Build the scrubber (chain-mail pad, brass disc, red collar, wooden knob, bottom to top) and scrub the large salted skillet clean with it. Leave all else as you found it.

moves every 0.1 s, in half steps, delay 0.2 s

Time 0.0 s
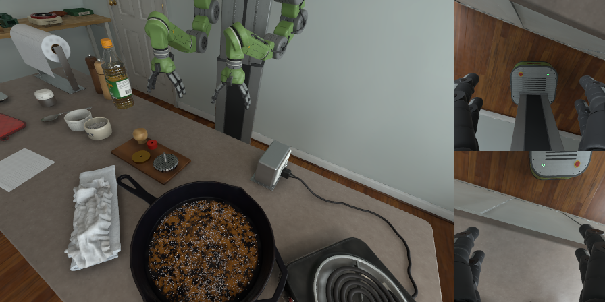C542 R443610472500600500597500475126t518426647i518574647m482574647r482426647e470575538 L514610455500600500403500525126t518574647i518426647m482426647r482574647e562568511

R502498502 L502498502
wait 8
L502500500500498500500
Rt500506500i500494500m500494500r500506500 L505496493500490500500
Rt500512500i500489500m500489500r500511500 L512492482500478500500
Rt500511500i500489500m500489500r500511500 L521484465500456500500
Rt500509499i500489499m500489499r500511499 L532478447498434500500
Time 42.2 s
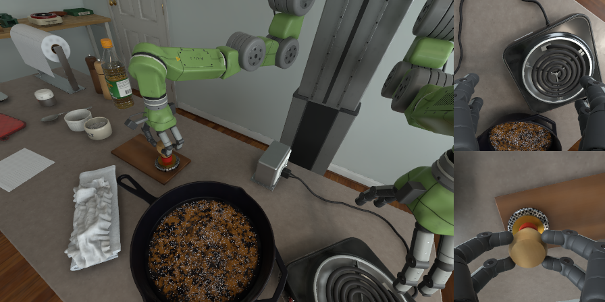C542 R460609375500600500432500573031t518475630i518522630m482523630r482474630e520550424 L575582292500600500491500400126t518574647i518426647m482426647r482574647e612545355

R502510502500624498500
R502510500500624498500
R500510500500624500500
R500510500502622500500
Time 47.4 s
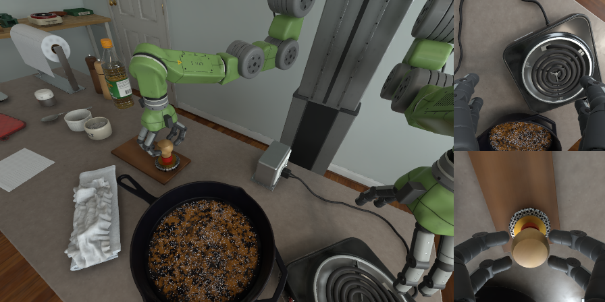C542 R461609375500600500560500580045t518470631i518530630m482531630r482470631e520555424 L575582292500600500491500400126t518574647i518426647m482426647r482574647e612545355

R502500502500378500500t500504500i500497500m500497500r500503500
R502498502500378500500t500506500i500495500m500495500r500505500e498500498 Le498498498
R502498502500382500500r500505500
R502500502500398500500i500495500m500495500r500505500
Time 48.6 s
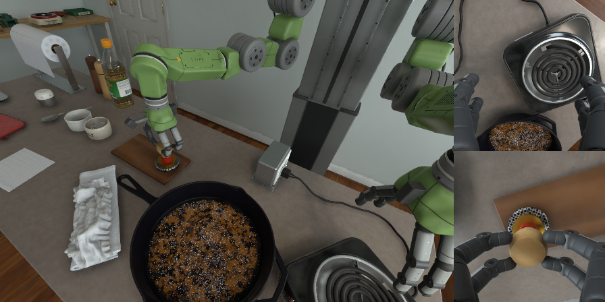C542 R461609375500600500438500579034t518474630i518523631m482523630r482476630e521550424 L575582292500600500491500400126t518574647i518426647m482426647r482574647e612545355

R502510502502624500500t500513494i500479489m500481490r500521490
R500510502502624498500
R500510502500624500500
R500510502500624500500
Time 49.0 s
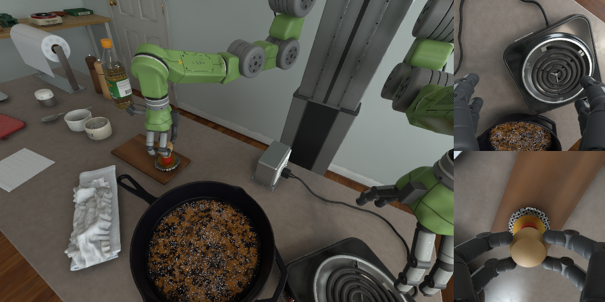C542 R461609375499600500521500598034t518474630i518524631m482523630r482476630e520555424 L576582292500600500491500400126t518574647i518426647m482426647r482574647e612545355

R501510504500624498500
R499510504500624498500
R501510504502624498500
R501510504502624500500e498516498
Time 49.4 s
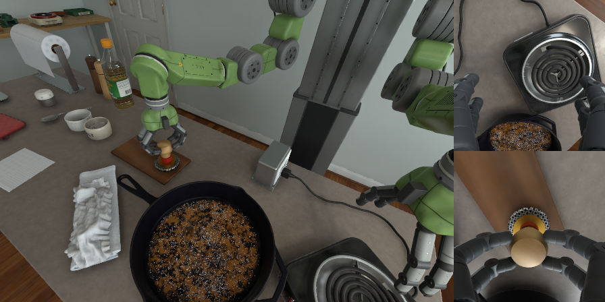C542 R461609375500600499589501545034t518474630i518524630m482523630r482476630e520560423 L576582292500600500491500400126t518574647i518426647m482426647r482574647e612545355

R501510504500624500500
R501510506500624498500
R501510506500622498500
R501510506500624500500
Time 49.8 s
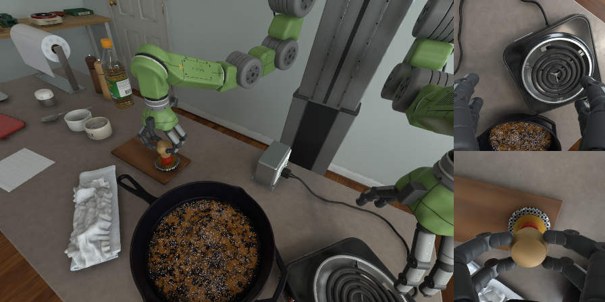C542 R461609375499600500591500458034t518474630i518524630m482523630r482476630e519563423 L576582292500600500491500400126t518574647i518426647m482426647r482574647e612545355

R503510505500624500500
R503510505500624498500
R503510505500624498500
R503510505500624498500
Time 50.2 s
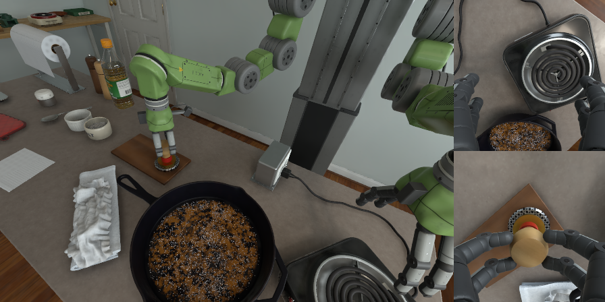C542 R461609375499600500524500403034t518474630i518524630m482523630r482476630e519567422 L576582292500600500491500400126t518574647i518426647m482426647r482574647e612545355

R503508505500624498500e498514500
R503508505500624500500e500506500
R503508505500624500500e502504500
R503508505500624500500e502508500
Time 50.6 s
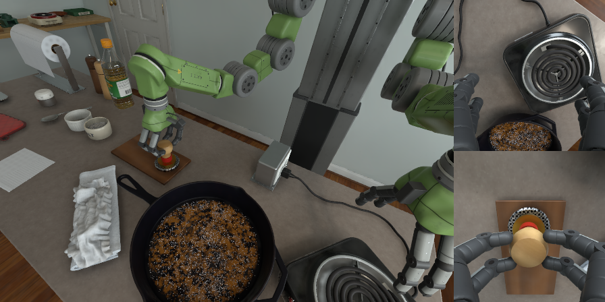C542 R460609375500600500439500421034t518474630i518524630m482523630r482476630e517570421 L575582292500600500491500400126t518574647i518426647m482426647r482574647e612545355

R504508503500620500500
R504508503500604500500
R504508503500582500500
R504508503500550500500
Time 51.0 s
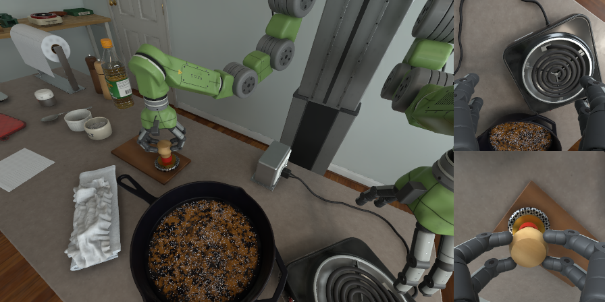C542 R460609375500600500400500495034t518474630i518524631m482523630r482476630e517571421 L575582292500600500491500400126t518574647i518426647m482426647r482574647e612545355

hold
hold
hold
R504502503t500507498i500489496m500490496r500511496
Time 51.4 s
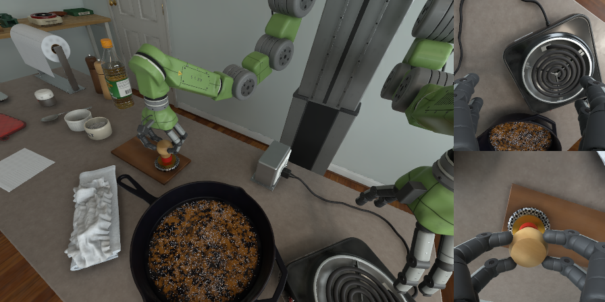C542 R460609375500600500403500525034t518474630i518524631m482523630r482476630e517573421 L575582292500600500491500400126t518574647i518426647m482426647r482574647e612545355

R504494503500494498500t500499500i500499500m500499500r500501500
R504494501500470498500i500501500m500501500r500499500
R504496501500438500500t500498500i500502500m500502500r500498500
R504496501500408502500t500497500i500503500m500503500r500498500
R504496503500388500500t500497500i500503500m500503500r500497500
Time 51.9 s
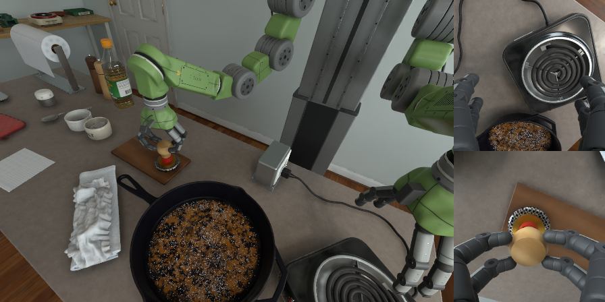C542 R461609375501600500401501510036t518473630i518524631m482523630r482475630e517572421 L575582292501600500491500400126t518574647i518426647m482426647r482574647e612545355

R504498503500380500500t500497500i500506500m500506500r500496500
R502500502500378500500r500496500
R502500500500378500500i500503499
R502498500500378500500t501500500
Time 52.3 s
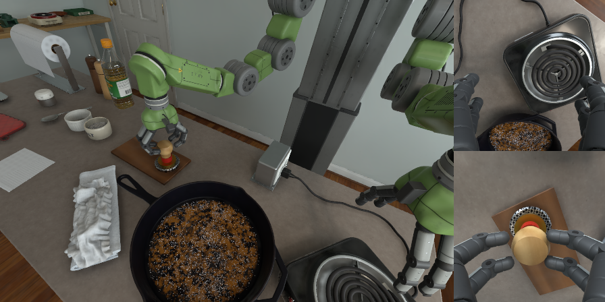C542 R461609375500600500424500435044t518470630i518529631m482528630r482472630e518569422 L575582292500600500491500400126t518574647i518426647m482426647r482574647e612545355

R502498502500380500500
R502498502500380500500
R502498502500378500500
R502498500500376500500
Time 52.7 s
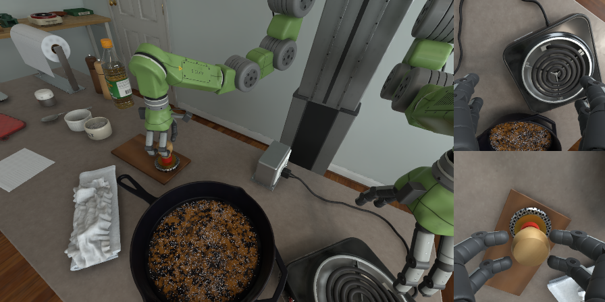C542 R461609375500600500503500400046t519469630i518531630m482530630r482470630e519566422 L575582292500600500491500400126t518574647i518426647m482426647r482574647e612545355

R502498502500378500500
R504498501500378500500
R502498500500378500500
R502498502500378500500
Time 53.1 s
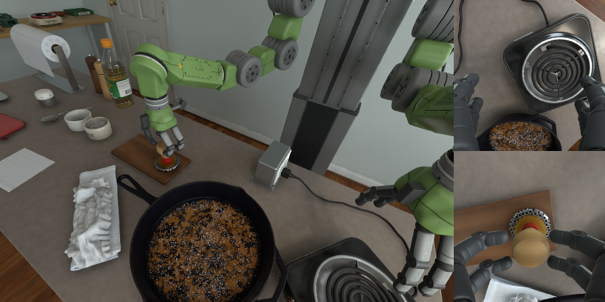C542 R461609375500600500580500440046t519469630i518531630m482530630r482470630e520562423 L575582292500600500491500400126t518574647i518426647m482426647r482574647e612545355

R502498502500378500500
R504498503500378500500
R504498501500378500500
R502498502500378500500
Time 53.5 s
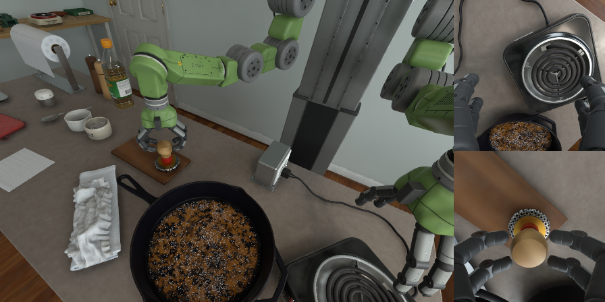C542 R461609375500600500597500526046t519469630i518531630m482530630r482470630e520558423 L575582292500600500491500400126t518574647i518426647m482426647r482574647e612545355

R502500502500378500500
R502498502500378500500
R502498500500378500500
R502498500500378500500t500504500i500498500m500497500r500503500e498490498
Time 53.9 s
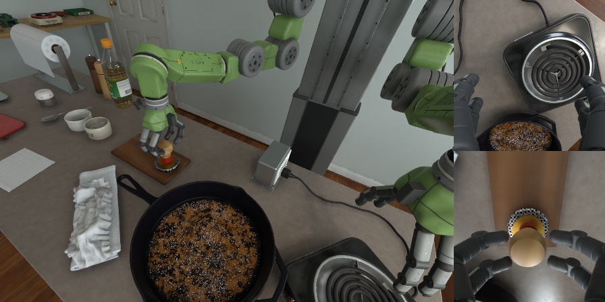C542 R461609375500600500540500592046t519469630i518531630m482530630r482470630e521554424 L575582292500600500491500400126t518574647i518426647m482426647r482574647e612545355

R502498502498378500500t500506500i500495500m500495500r500505500e498498500
R502498502498382500500e498500500
R502498502500396500500t500504500i500495500m500495500r500505500
R502500502500420500500t500498500i500496500m500495500r500505500
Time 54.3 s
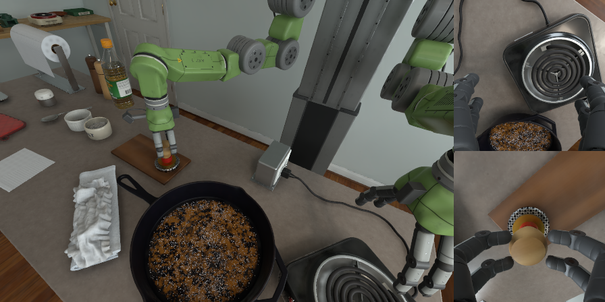C542 R461609375500600500454500589039t519473630i518528630m482527630r482473630e521552424 L575582292500600500491500400126t518574647i518426647m482426647r482574647e612545355

R502498502500454500500i500496500m500495500r500505500
R502498502500488500500i500496500m500495500r500499500
R502500500500524500500t500503499i500495498m500495498r500505498
R502504500500554500500t500512496i500484493m500485492r500516492
